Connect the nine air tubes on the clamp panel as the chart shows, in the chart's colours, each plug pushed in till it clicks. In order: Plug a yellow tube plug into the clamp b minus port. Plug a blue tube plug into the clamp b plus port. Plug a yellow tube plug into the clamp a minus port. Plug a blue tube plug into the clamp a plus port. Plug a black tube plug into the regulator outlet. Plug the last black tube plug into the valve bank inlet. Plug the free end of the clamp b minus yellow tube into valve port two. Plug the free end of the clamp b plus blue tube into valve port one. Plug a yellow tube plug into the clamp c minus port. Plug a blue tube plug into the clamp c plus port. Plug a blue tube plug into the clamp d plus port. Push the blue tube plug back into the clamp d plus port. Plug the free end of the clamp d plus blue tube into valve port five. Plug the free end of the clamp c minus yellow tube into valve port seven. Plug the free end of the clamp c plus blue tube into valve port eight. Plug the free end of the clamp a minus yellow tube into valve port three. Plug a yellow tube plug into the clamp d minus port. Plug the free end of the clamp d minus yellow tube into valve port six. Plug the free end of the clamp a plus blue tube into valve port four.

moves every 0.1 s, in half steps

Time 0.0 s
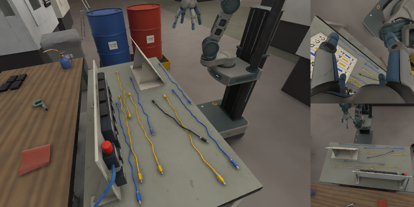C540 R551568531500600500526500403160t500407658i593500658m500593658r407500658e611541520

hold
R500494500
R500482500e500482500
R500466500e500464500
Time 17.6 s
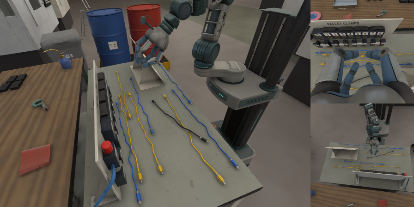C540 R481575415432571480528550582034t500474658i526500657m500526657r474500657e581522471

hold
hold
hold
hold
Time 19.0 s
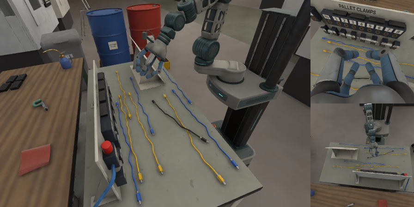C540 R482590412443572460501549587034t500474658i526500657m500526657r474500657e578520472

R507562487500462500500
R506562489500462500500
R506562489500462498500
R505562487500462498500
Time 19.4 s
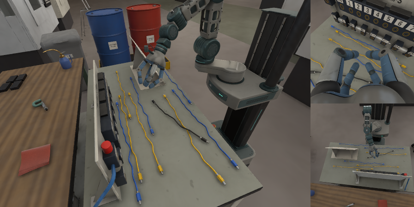C540 R484603409456573447478548585034t500474658i526500657m500526657r474500657e567519470

R505562487500462498500
R507564487500462500500
R507564487500462500500
R505564485500462500500
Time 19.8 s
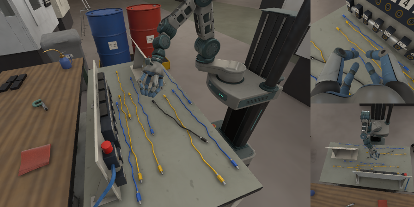C540 R486617405473574438456548576034t500474658i526500657m500526657r474500657e551522468

R506566483500464498500
R506566483500464498500
R507562485500464500500
R505548487500472500500
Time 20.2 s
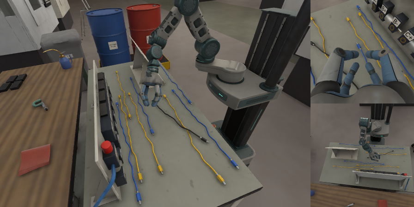C540 R487630402490574433437547562034t500474658i526500657m500526657r474500657e535531466

R504534491500482500500
R503520495502490500500
R500510498502494500500
R500504500
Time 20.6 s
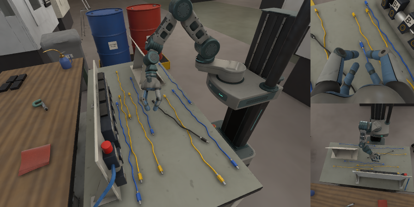C540 R488635400497575433431547556034t500474658i526500657m500526657r474500657e529534464

R500502500
hold
hold
hold
R497506483500490500500
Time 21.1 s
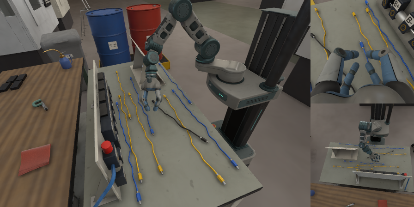C540 R488636400497575433431547556034t500474658i526500657m500526657r474500657e529534464

R497512465502480498500
R496520450504474499500
R495520446504472501500
R495520444504470501500
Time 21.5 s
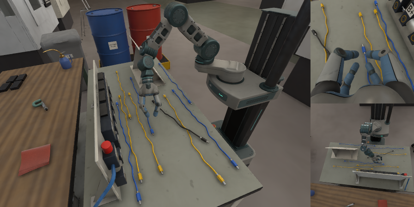C540 R488639391509576436423546544034t500474658i526500657m500526657r474500657e522540457

R495520444504470501500
R497524448504474501500
R497528456502480500500
R498532471500488500500
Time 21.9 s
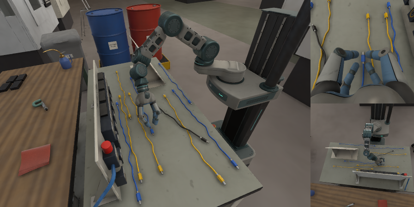C540 R487644381521578440416545530034t500474658i526500657m500526657r474500657e515548447

R501536484500494502500e486530487
R501532494
R500522498
R500512498
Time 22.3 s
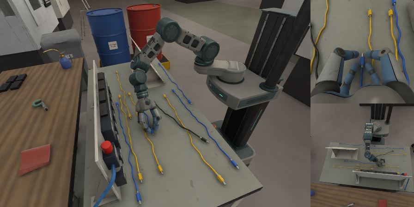C540 R487651379522578441415544527034t500474658i526500657m500526657r474500657e513553445

hold
hold
hold
hold
R500504500
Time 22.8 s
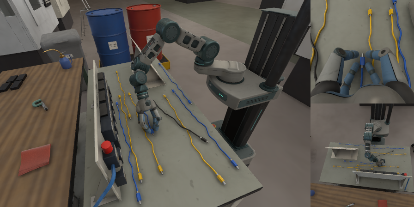C540 R488651378522578441415544527034t500474658i526500657m500526657r474500657e513553445

R500508500
R500508500
hold
Rm500502501r498500501
hold
Rm500503502r497500502
R500502500
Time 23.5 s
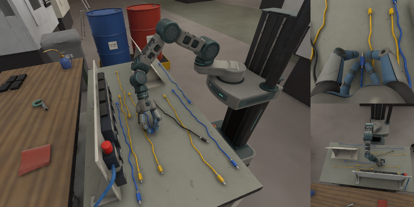C540 R487652379521578441414544527032t500474658i526500657m500524657r476500657e513553445

R500500500m500504502r496500502
R500498500
Rr496500501
Rm500504501r496500501
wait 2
R500502500t500506500i495500500m500495500r505500500
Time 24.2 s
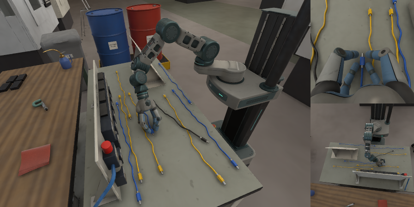C540 R487651379521578441415544527034t500474658i526500657m500527658r473500658e513553445

R500504500
Rt500506500i495500500m500494500r506500500
R500504498t500506500i495500500m500494500r506500500
R500504498t500506500i495500500m500494500r506500500
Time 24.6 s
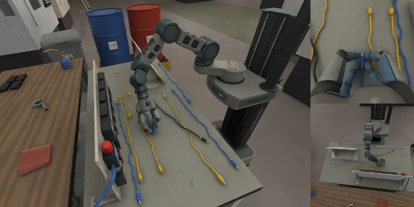C540 R487652379521578441415544527021t500481658i521500657m500521658r479500658e513553445

Rt500506499i495500500m500494499r506500499
Rt500506499i495500500m500493499r507500499
Rt500505500i495500500m500492499r508500499
R500502498t500504500i495500500m500492499
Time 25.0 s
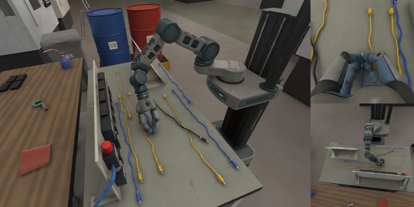C540 R487652379521578441415544527012t500488657i515500658m500519659r481500659e513553445

R500502498t500505500i495500500m500490498r510500498
R500502498t500505500i494500500m500489498r511500498
Ri493500499m500488497r512500497
Rt500503499m500487496r513500496
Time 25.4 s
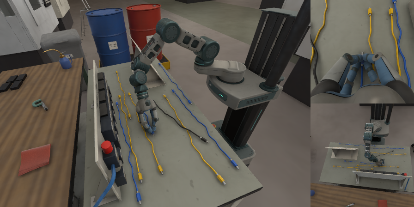C540 R487651379521578441415544527008t500492659i512500660m500518662r481500662e513553445

R502502498t500509495i486500493m500480490r520500490
R503498496t500518489i473500483m500467480r533500480
R501492496t500526482i462500470m500455467r545500467
R500482498t500527481i459500467m500453464r547500464
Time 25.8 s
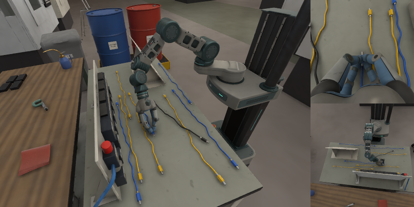C540 R487650378521578441415544527002t500495657i510500659m500516661r484500661e513552445

R500474502
R500468502t500525482
R500468500r543500466
R500480500t500525482
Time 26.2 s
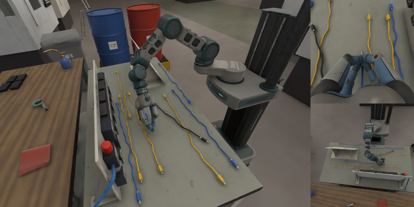C540 R487644378521578441415544527000t500495657i510500659m500513660r486500660e515549446

hold
R500500500
hold
hold
R518484481
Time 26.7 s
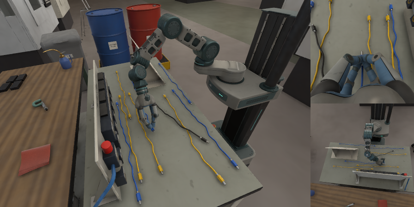C540 R488644378521578441415544527000t500495657i510500659m500513660r486500660e515548446

R539468461500498500500
R558466439500494500500m500457466
R565474424500494500500
R568486412500494500500
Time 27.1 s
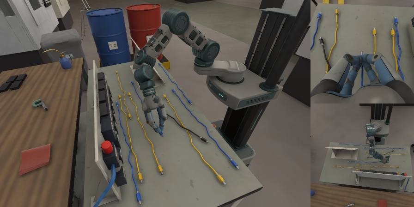C540 R500638365523578441414544525000t500495657i510500659m500513660r486500660e521543439

R566492408500496500500
R564500407500496500500e525502440
R559506406500494500500
R555512405
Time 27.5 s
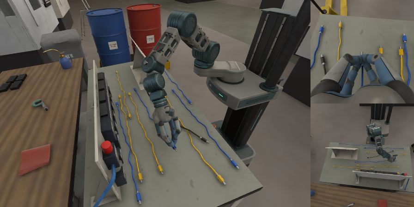C540 R513638345526578443413544521000t500495657i510500659m500513660r486500660e527542426

R554518401500496500500
R554522401500496500500
R546524406500496500500
R536528424
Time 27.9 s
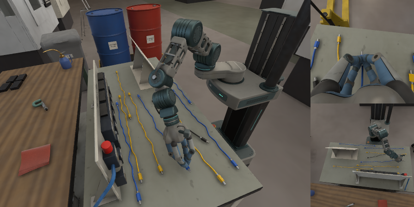C540 R523643325528578444413545519000t500495657i510500659m500513660r486500660e530547410

R526536446
R512540472498500502500
R504538489
R500524498
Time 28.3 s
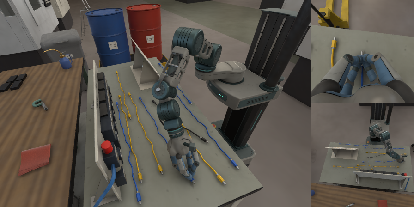C540 R526651319528578443412545518000t500495657i510500659m500513660r486500660e530552402

R500508500500500500500
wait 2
Ri461500468m500457466r543500466
Rt500515489i472500479m500469477r532500477
Rt500494497i496500492m500492491r508500491
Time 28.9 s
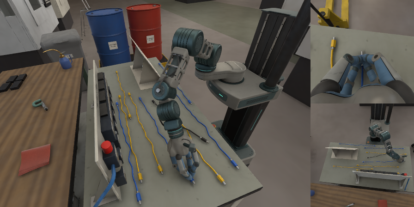C540 R526651319528578443412545518000t500495657i511500659m500513660r486500660e530553402

Rt500481501i513500499m500511497r490500497
Rt500483501i515500500m500513498r488500498
Rt500485503m500514500r487500500
Rm500508501r493500501
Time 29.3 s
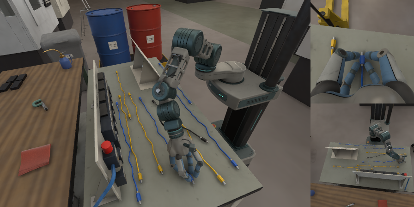C540 R526651319528578444412545518029t500477657i524500657m500525657r475500657e530553402

Rt500497500m500502500r498500500
Rm500499500r501500500
hold
R500496500
R500476500
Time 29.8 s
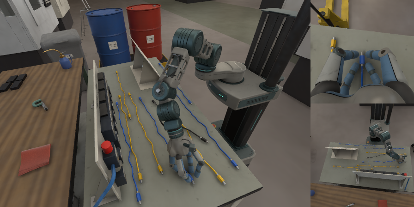C540 R526651319528578444412545518034t500474657i526500657m500527657r473500657e530553402

R502454500
R500444500
R500452500
R500472500
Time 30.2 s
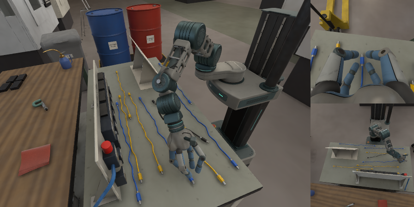C540 R526641319527578443412544518034t500474657i526500657m500527657r474500657e532547405

hold
hold
hold
R479490520500506500500t500504500i495500500m500496500r504500500e495496523
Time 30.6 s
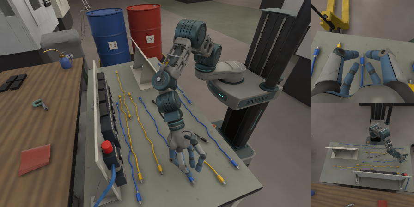C540 R526640319528578444412545519034t500474657i526500657m500527657r474500657e532546405

R457480540498514500500
R433474555496520499500t500504500i495500500m500496500r504500500
R423478555496522499500t500504500i495500500m500496500r504500500
R414484551498522500500t500504500i495500500m500496500r504500500
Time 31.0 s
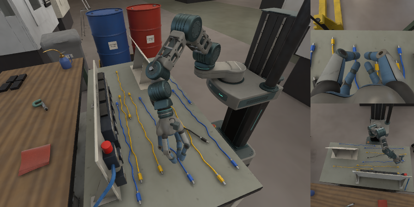C540 R511635330519576438416545530023t500480657i520500658m500521657r479500657e530543415

R409490546498522498500t500504500i495500500m500496500r504500500
R404496539498522500500t500504500i495500500m500496500r504500500
R403504533498522500500t500504500i495500500m500496500r504500500
R401510526496520499500t500504500i495500500m500496500r504500500
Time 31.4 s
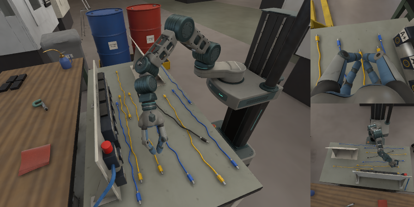C540 R491635338510575435422547542013t500485657i514500658m500517657r483500657e524545422

R402514518496520499500t500504500m500496500r504500500
R424514511498516500500t500504500m500496500r504500500
R448510505500510502500t500502499i496500498m500497499r503500499
R471504504500506502500t500508495i486500492m500487493r513500493
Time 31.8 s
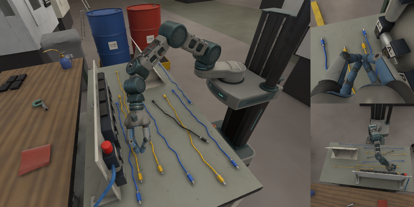C540 R476637340504575434427547549006t500488657i511500657m500513657r487500657e517551423

R483502503t500503498i495500497m500496498r504500498
Rt500508496i487500493m500489494r511500494
R498500500t500514493i479500487m500480488r520500488
Rt500517490i473500482m500475483r525500483
R500500500500502500500i475500483m500476485r523500485
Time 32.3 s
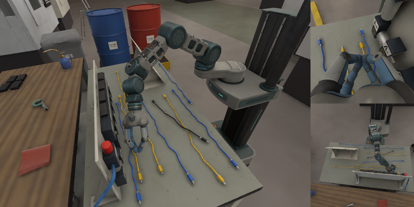C540 R475637340503574433427547549001t500490656i509500656m500510656r491500655e516552423

Rt500515491i476500484m500478486r521500486
Rt500514492i477500485m500479487r520500487
Ri478500486m500480487
Rt500513492i479500486r519500487
Rt500513493m500481488r519500488
R501506486t500502502i497500501m500499502r501500502
R502518464502500500500
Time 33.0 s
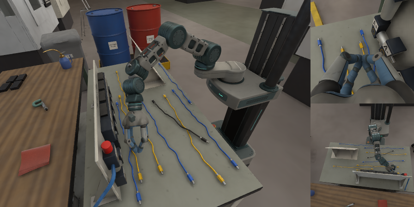C540 R475638340503574433427547550003t500489657i510500657m500511657r490500656e516552422

R503528439504500501500t500504500m500497501r503500501
R503534429506500501500t500506498m500493499r506500499
R502534433506500501500t500511494i484500491m500486492r514500492
R502530443504500501500t500521488i471500481m500472482r527500482
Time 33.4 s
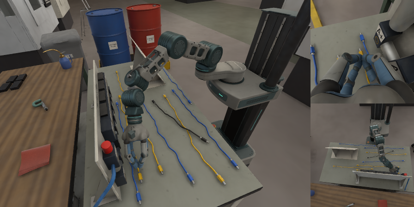C540 R475644326503577436427545551003t500489659i510500659m500511659r490500659e516560411

R501528457t500529480i459500468m500461469r538500469
R500528469t500529480i459500467m500461469r538500469e498536479
R502528482m500462469r538500469
R501526494
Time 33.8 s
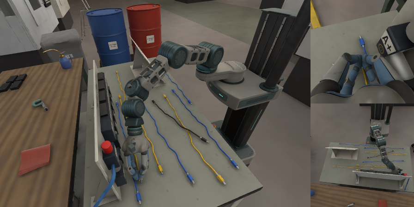C540 R476650319503577437427545552000t500491658i509500658m500509658r492500657e515567405

R502522498
R502522498r537500470
R506522499502504498500
R512522502502508498500
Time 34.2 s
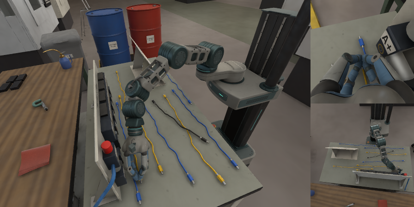C540 R475650319501577436427545552000t500491658i509500658m500509658r492500657e516567405

R518522504502512498500
R520522504502514498500
R523520505505514497500
R527520506505514497500
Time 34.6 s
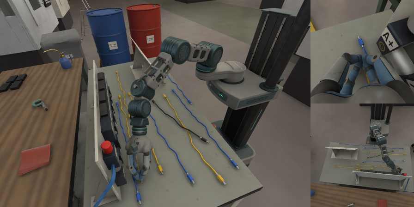C540 R477650319495576435432545558000t500491658i509500658m500509658r492500657e519561406

R527522506505512497500
R527522508505512497500
R523522507505510497500
hold
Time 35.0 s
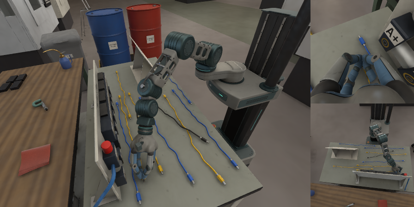C540 R480650320488576436438545565000t500491658i509500658m500509658r492500657e522557405

R514512503
R512498502
R512484502
R506474501
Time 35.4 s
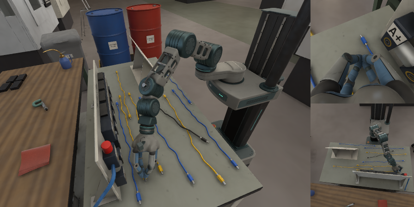C540 R482649320489577438439544565000t500491658i509500658m500509658r491500657e524555405

R500472500
hold
hold
hold
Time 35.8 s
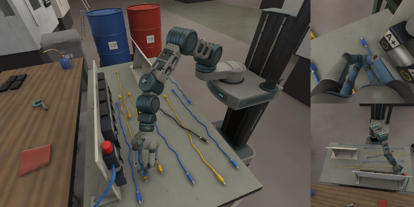C540 R482646320489578438439544566000t500491658i509500658m500509658r491500657e524553406

R504488528498500500500t500524483i464500472m500466473r533500474
R508476557496500499500t500508492i484500486m500485487r515500488
R509464582494500501500t500488500i508500497m500508498r491500498
R511464584t500486500i517500499m500516500r483500500
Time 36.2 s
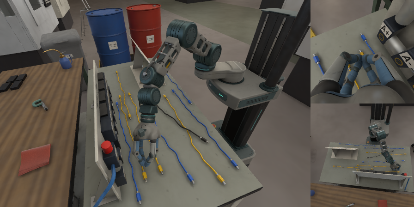C540 R483641331489576436439546565004t500488656i510500656m500511656r490500656e525547414

R510470570496498499500t500486501i516500501
R508478549r489500502
R504490527
R503496513m500502500
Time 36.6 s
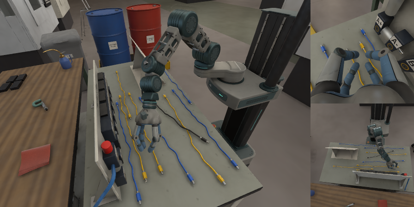C540 R485636342489574434438547563032t500474657i526500657m500525657r474500657e527541424

R503498507500500500500
hold
hold
R498500500
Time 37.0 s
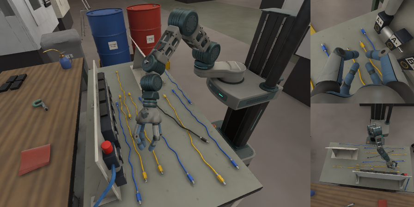C540 R485636343489574434438547563033t500474657i526500657m500526657r474500657e527540425

hold
hold
hold
R495506485500488500500
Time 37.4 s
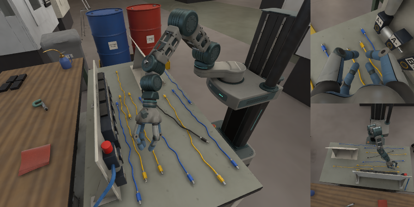C540 R485636342489574434438547563033t500474657i526500657m500526657r474500657e527540424

R490512469502476498500
R489518457504468499500
R488518452504466501500
R488516452502466500500
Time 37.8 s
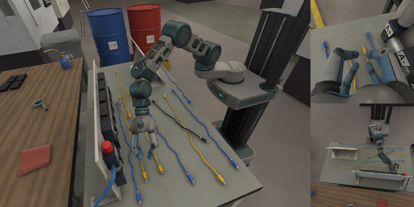C540 R483639333505576436425546548033t500474657i526500657m500526657r474500657e520550418

R486518452502466500500
R488520452502466500500
R489522455502468500500
R493532466502478500500
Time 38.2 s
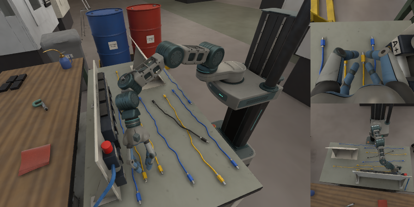C540 R481643325519578440417545532033t500474657i526500657m500526657r474500657e513567409

R499542475500488500500
R501538486
R499528494
R498514500
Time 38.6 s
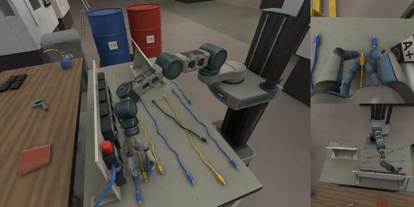C540 R481651322522578441415545527033t500474657i526500657m500526657r474500657e511578404

R500504500500500502500
hold
hold
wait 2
R500502500t500505500i495500500m500495500r505500500
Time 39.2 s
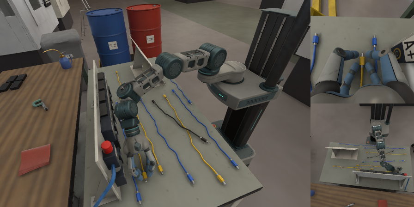C540 R481651322521578441415544527033t500474657i526500657m500526657r474500657e511578404

hold
R500504500t500505500i495500500m500495500r505500500
Rt500505500i495500500m500495500r505500500
R500502500t500505500i495500500m500495500r505500500
